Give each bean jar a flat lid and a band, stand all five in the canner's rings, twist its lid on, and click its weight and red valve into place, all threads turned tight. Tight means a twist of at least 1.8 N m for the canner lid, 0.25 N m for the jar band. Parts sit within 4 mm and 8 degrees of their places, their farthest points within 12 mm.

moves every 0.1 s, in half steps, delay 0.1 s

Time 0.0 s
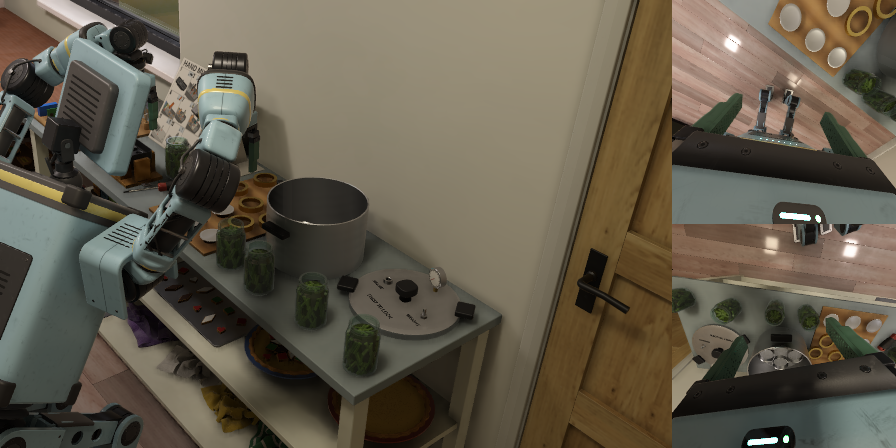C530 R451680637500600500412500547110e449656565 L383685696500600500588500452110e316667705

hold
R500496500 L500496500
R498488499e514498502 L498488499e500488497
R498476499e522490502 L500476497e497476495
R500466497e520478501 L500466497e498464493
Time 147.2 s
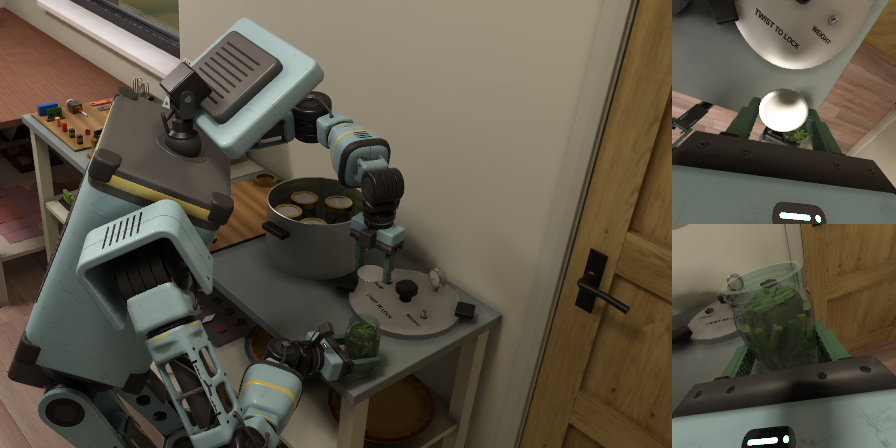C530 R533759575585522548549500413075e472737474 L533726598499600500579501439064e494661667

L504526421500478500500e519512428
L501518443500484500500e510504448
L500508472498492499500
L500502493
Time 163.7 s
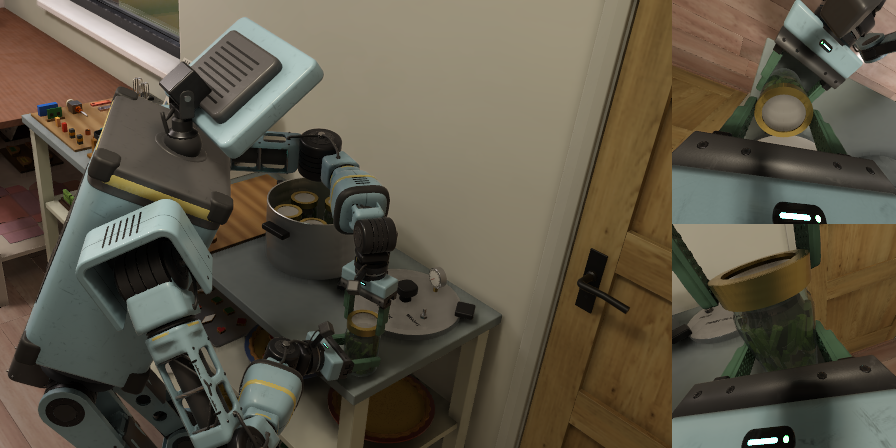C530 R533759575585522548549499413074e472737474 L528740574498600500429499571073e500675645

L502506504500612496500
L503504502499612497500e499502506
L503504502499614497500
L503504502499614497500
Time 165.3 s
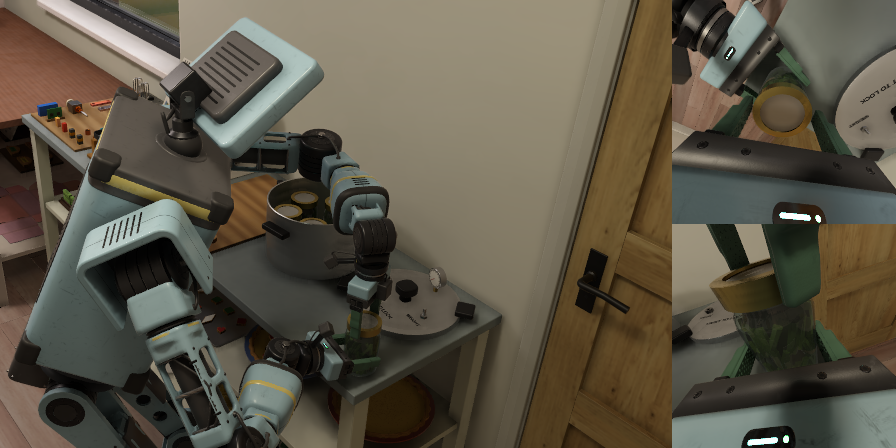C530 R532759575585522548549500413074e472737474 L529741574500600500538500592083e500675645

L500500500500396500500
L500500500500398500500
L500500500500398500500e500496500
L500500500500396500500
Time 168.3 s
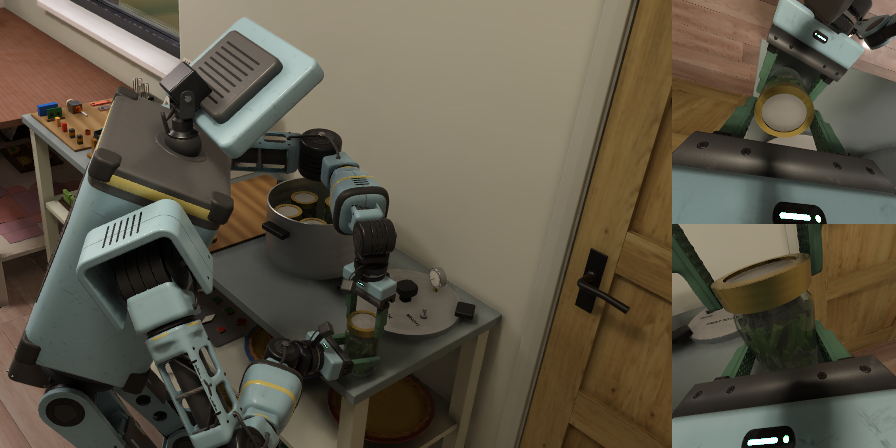C530 R532759575585522548549500413074e472737474 L529741574500600499439500579073e500675645

L499500502501598498500
L499498502501598498500
L499500502503598499500
L501500503503596499500e501496498
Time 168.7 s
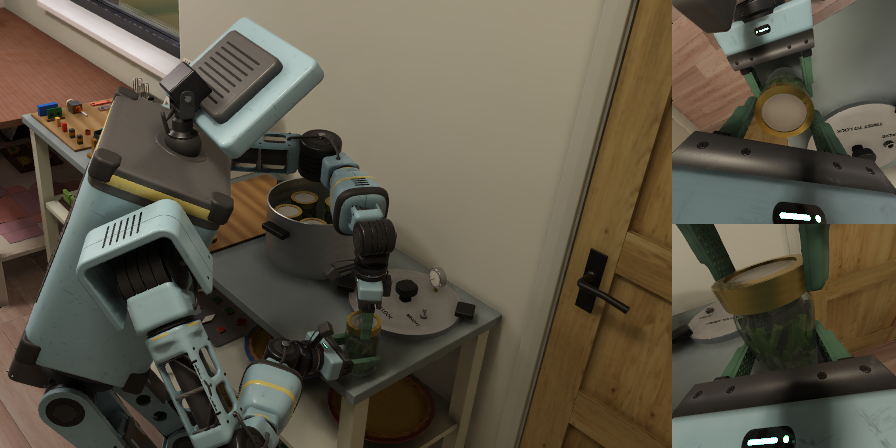C530 R532759575585521548549499413074e472737474 L528741574499600499507501600073e500676645

L501500503501586498500
L501498503501572498500
L501498503502554497500
L501500503501542498500
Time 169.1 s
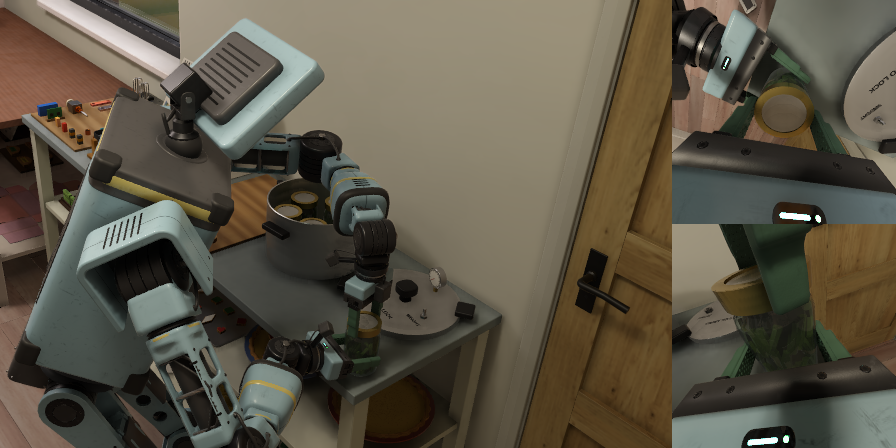C530 R533759575586522547548499412074e472737474 L528741574499600499564501577073e500676645

L502500501501526498500
hold
L499498502
hold
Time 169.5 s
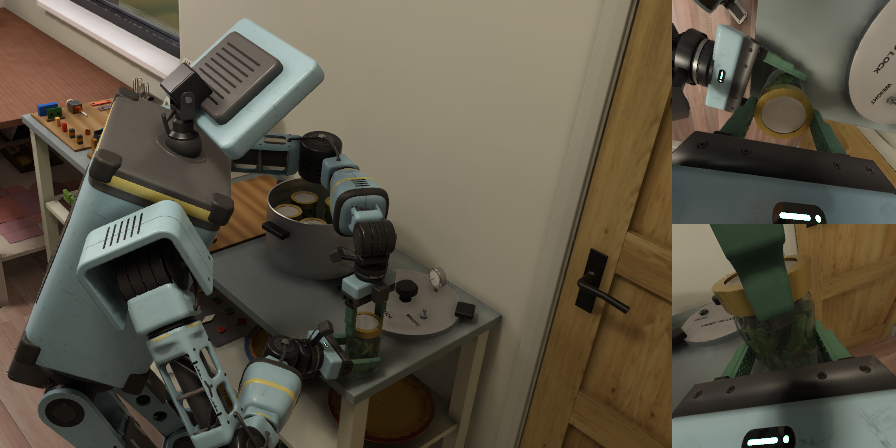C530 R533759574587523544545499411075e472738475 L528741574500600500575501566072e500676645

R496496502503490499511
hold
R496498502
hold
L500494500500498500500
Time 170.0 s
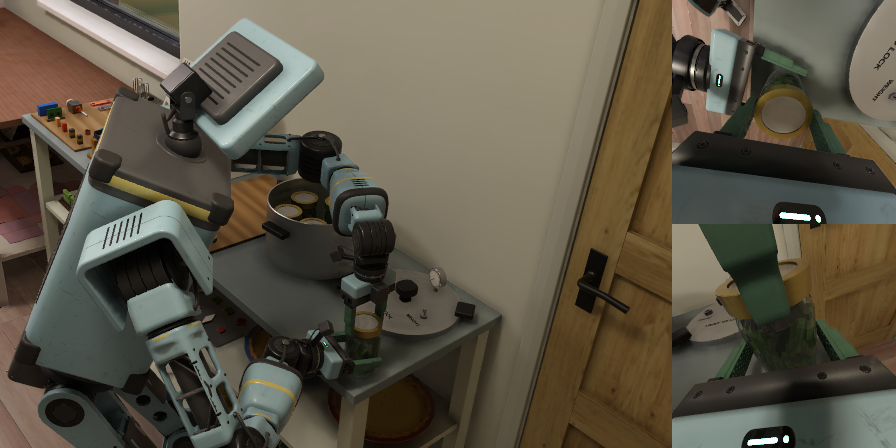C530 R533758575586522547548500412086e472737474 L528741574500600500578500563072e500676645

L500476500500488500500e500480500
L500450500500474500500e500466500
L501418498500452500500e497452501
L500394500500436500500e495446504
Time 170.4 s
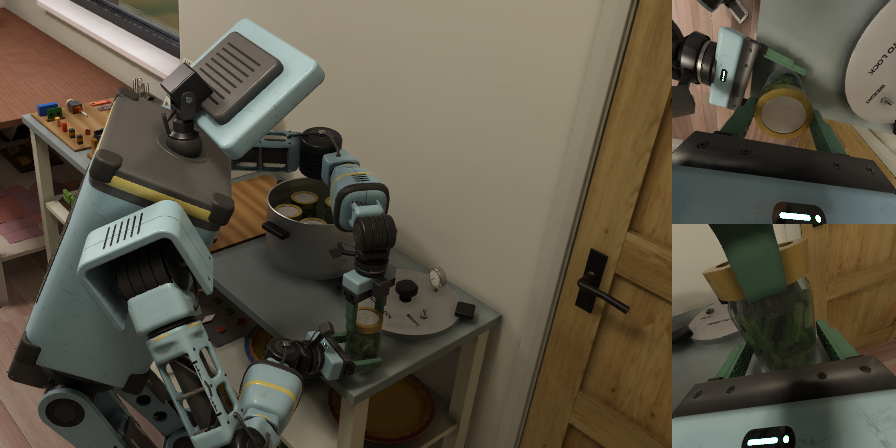C530 R533759575585522548549500413086e472737473 L529737574500600500572500570072e500673645

L499382506500428500500e493438508
R497500501500500500484 L496390514500428500500e490438513
R490494497500502500500 L495398532498428499500e487438527
R481490493500506500500 L495410553498428499500e482444547
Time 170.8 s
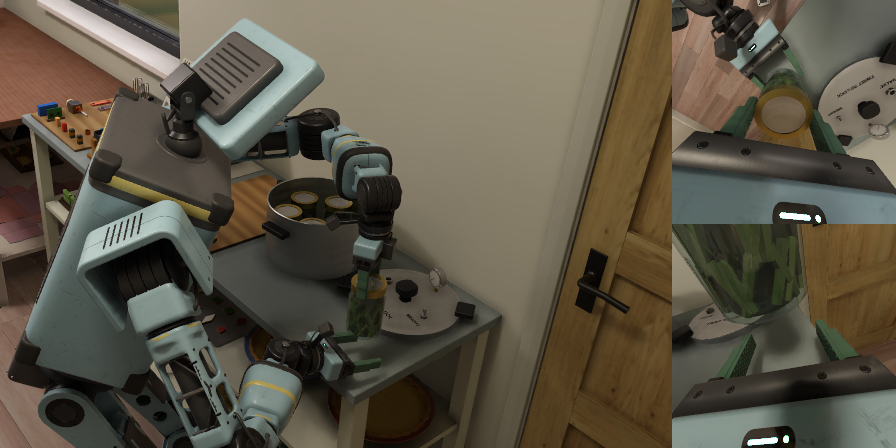C530 R532759575585522548549500413077e472737473 L528714576499600500528500596072e499661646

R467486490500508500500 L493436575500428500500e480460562
R458480489500510500516 L491458587500428500500e476476576
R462482489500510500500 L490474592500426500500e471478581
R472488493500508500500 L491484594500426500500e469486581
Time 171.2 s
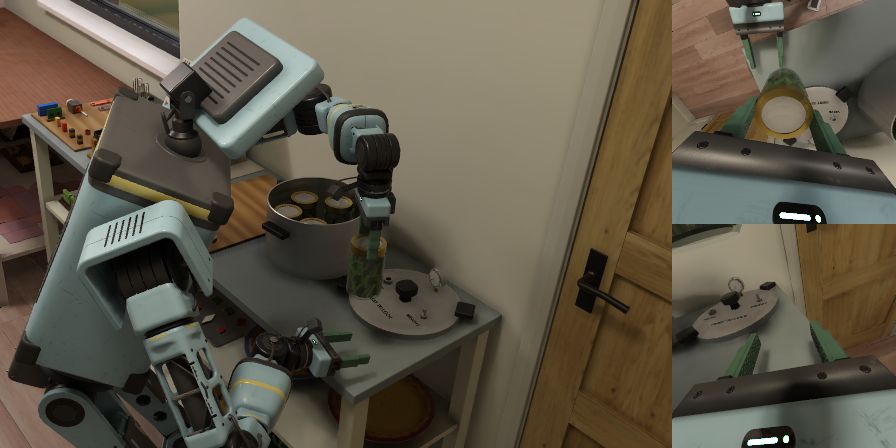C530 R526755573587522543544500410074e469738473 L527700590500600500475500597072e494652660

R487492495 L491484594500428500500e462486577
L491484594500428500500e458486575
R500500500 L491484594500428500500e456490571
L491484594500428500500e454492566
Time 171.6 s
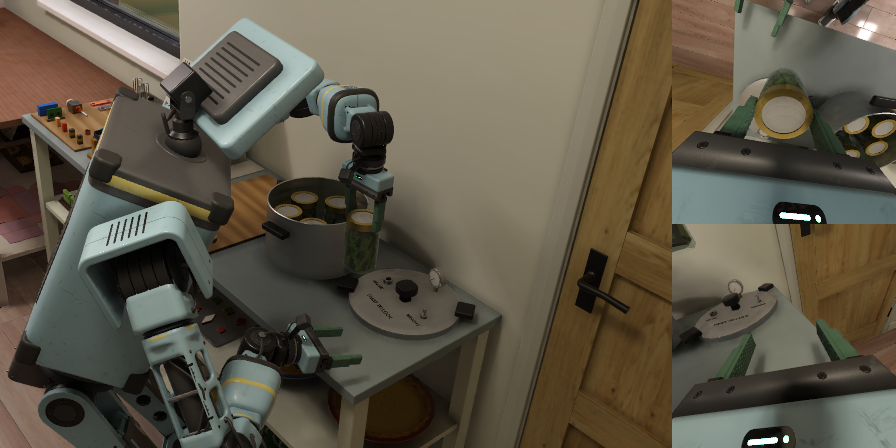C530 R522754572589522540541500409086e467740473 L525698611500600500428500569072e486649677

L491488594500428500500e452494562
L489488593500428500500e447496562
L489488593500428500500e448500557
L491490594500428500500e448504553
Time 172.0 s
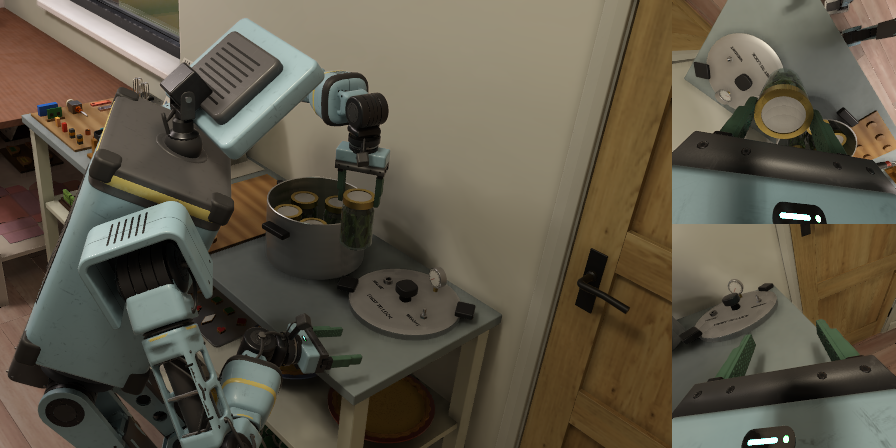C530 R522754572589522540541500409086e467740473 L523696631500600500402500522072e476648692

L491496594499428502500e446504549
L491494594500428500500
L489494593500428500500
L489494593500428500500
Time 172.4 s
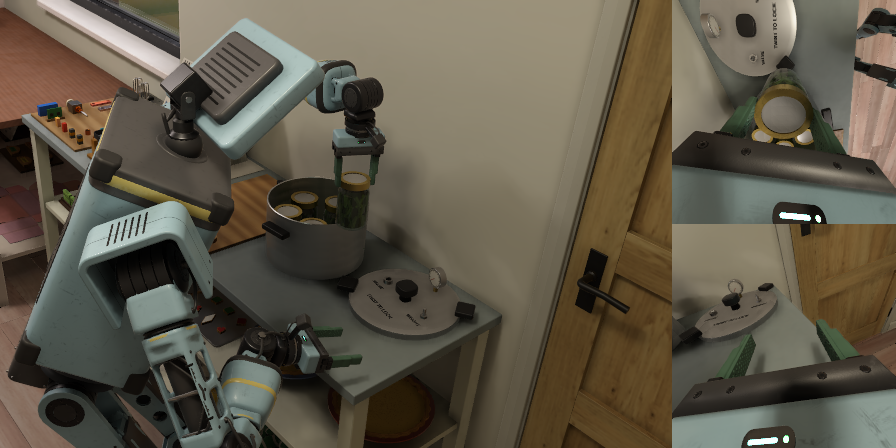C530 R522754572589522540541500409086e467740473 L521695652500600500405500468072e464650703

L491496594500428500500
L491496590500430500500e453508528
L493496572500444500500e463502520
L494496550500460500500
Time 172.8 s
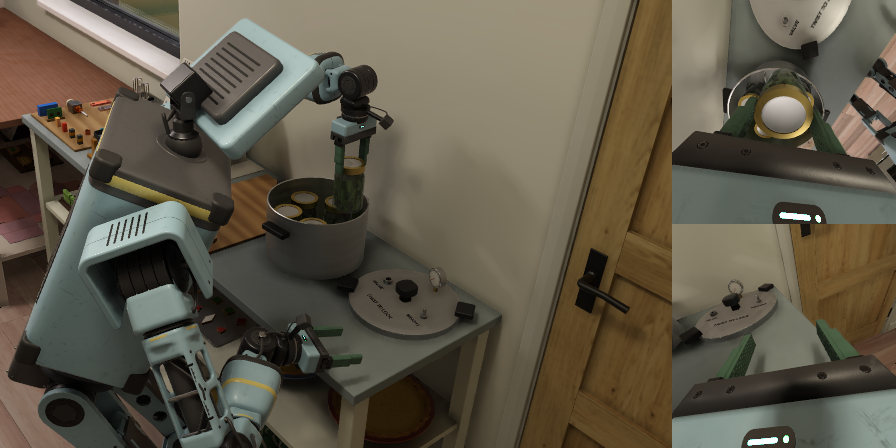C530 R522754572589522540541500409086e467740473 L519695672500600500435500424072e453653710

L498496524500478500500
hold
hold
hold
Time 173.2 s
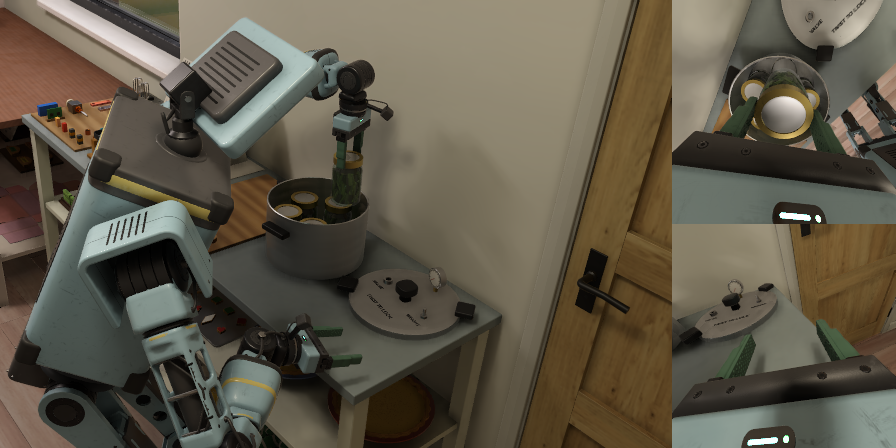C530 R522754572589522540541500409086e467740473 L518695679499600500451500413072e450653712

hold
hold
L500518500
L501542498
L502572501
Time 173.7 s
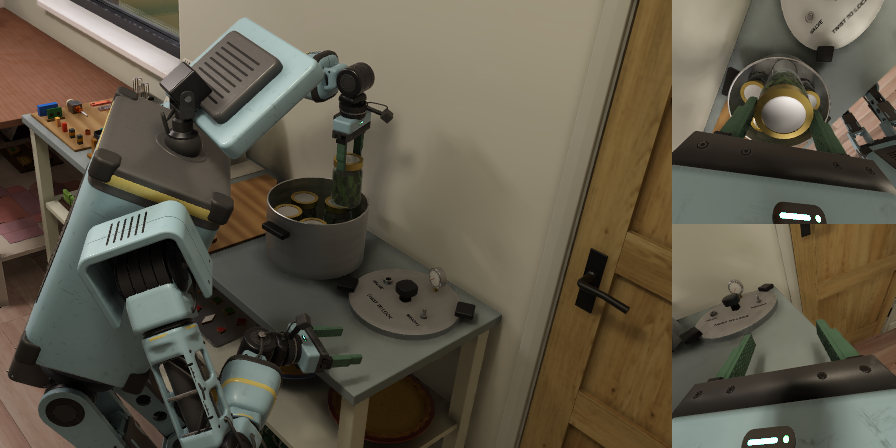C530 R522754572589522540541500409086e467739473 L518698679500600500451500413072e450654712

L503588499
L501600498e501530505
L501600498e506526501
L502590501e506528501
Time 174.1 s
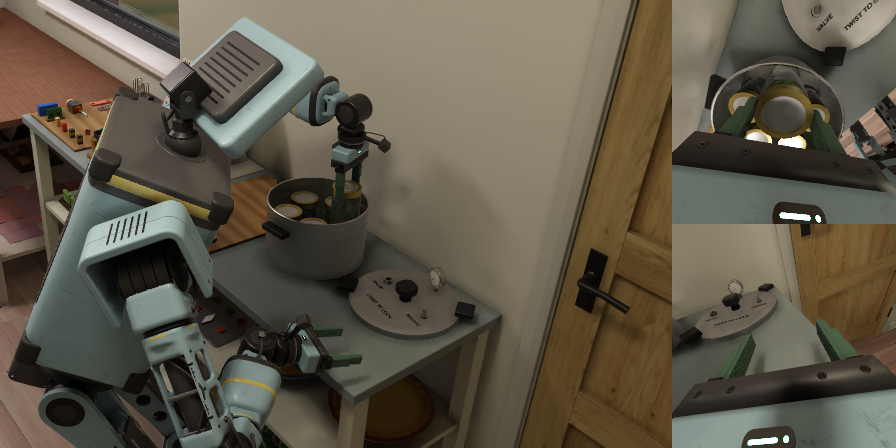C530 R522754572589522540541500409086e467739473 L519719679500600500451500413072e450661714

L502578501e506528501
L500558500e504518500
L499542497e505510499
L501528498
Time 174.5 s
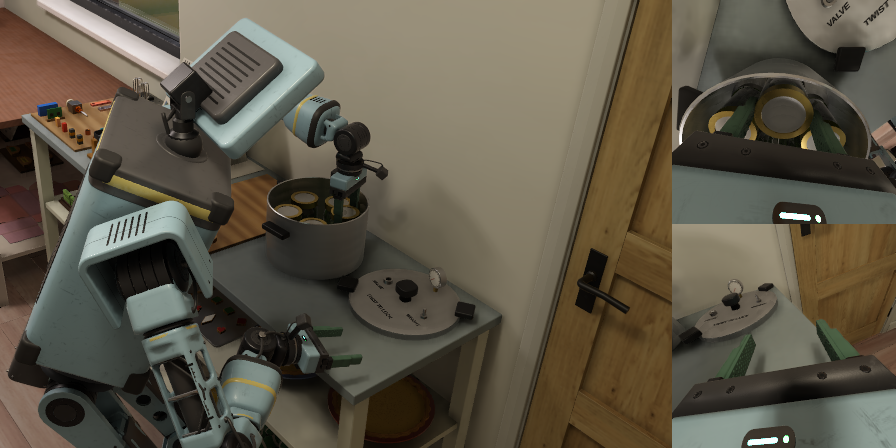C530 R522754572589522540541500409086e467740473 L519735679500600499451499413072e451666714

L502526501
L502510501
L500502500
L499502502501500498500
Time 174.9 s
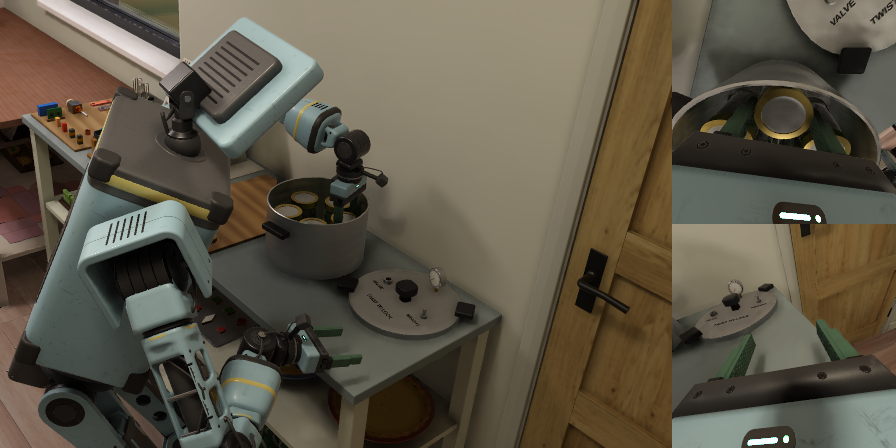C530 R522754572589522540541500409086e467739473 L519739678499600500451499413072e453668713

hold
R500500500 L499506502501500498512
hold
hold
hold
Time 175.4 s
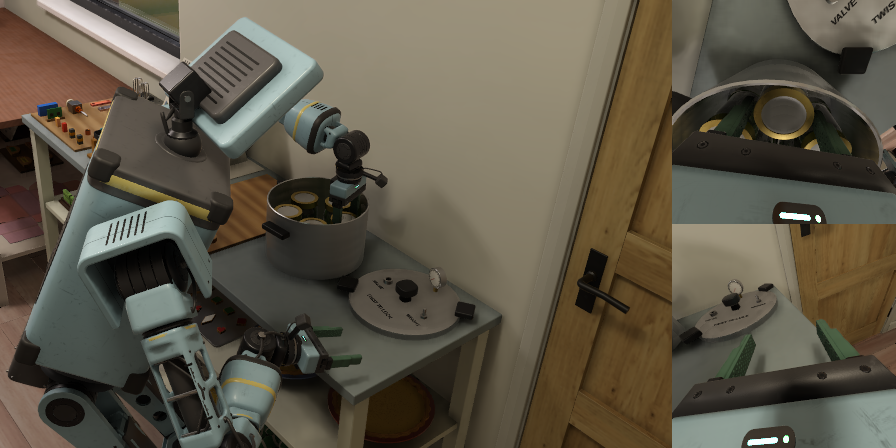C530 R522754572589522540541500409086e467739473 L519740679499600500451500413084e453668713

hold
hold
L500478500
L501452498
L502422497
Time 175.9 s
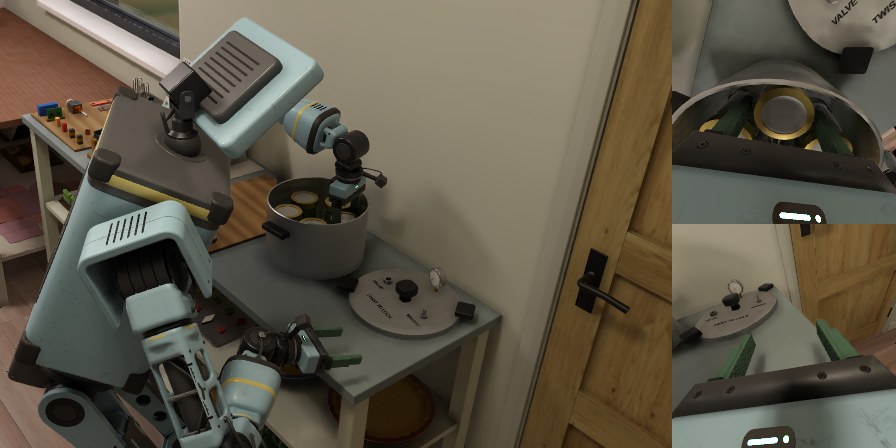C530 R522754572589522540541500409086e467739473 L519738679500600500451500413084e452668714

L505406491500504500488e503468495
L520408474500510500500e523458484
L538424455499516502500
L555456435499524502500
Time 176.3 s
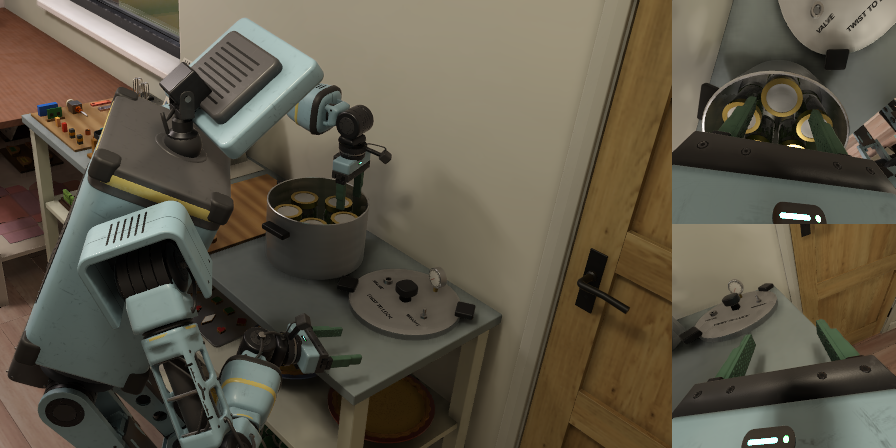C530 R522754572589522540541500409086e467740473 L521720676500600500448500415072e453661712

L566492423500528500500
L568520419500530500500
L567532421500530500500
L563546424500528500500e571512435
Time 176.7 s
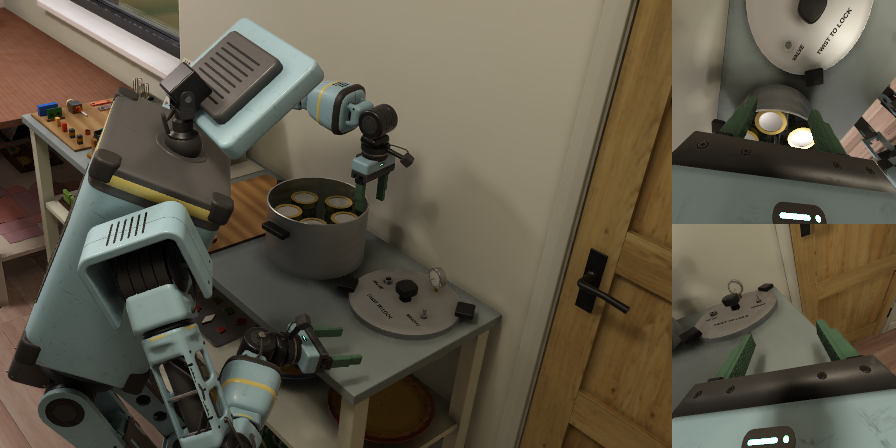C530 R522754572589522540541500409086e467740473 L534716661499600500432499426072e469658701

L560556429501526498500
L556568436501524498500
L551578442500522500500
L547582447498520499500
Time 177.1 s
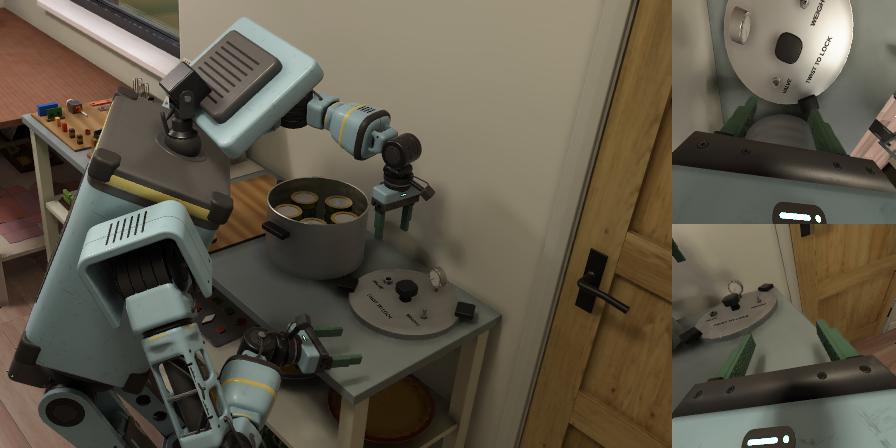C530 R522754572589522540541500409086e467739473 L547728645499600500419499442072e484663687

L543582451499518497500e540546440
L534568462501514498500e529532447
L525548473501510498500e518526462
L514522488499506497500
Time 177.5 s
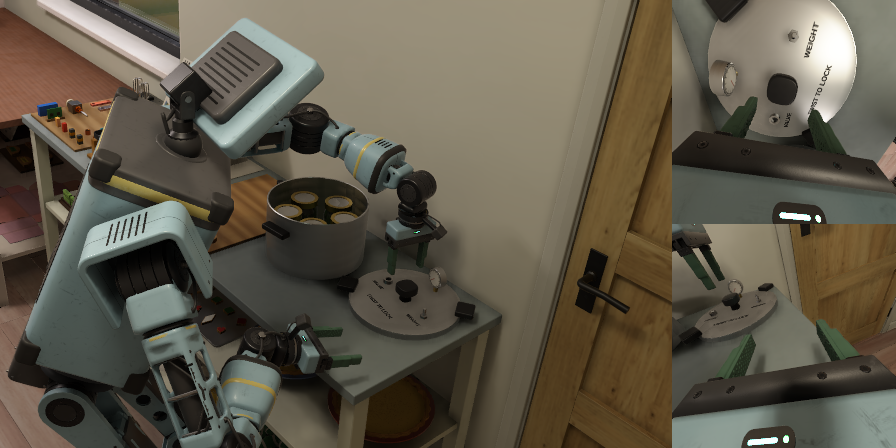C530 R522754572589522540541500409086e467740473 L556745635499600500412499453072e492673674

hold
hold
L500500500
L500504500
